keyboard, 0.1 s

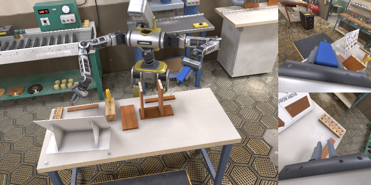R -556 1061 1296, -58 79 -19, -74 -42 52, 20. L 213 788 1144, -60 40 -69, -76 -1 65, 42. Base. Camera 1194, -4 62 79, 100 7 0

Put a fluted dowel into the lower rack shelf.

R> a12 f6 w6 k3 e5 L> x10
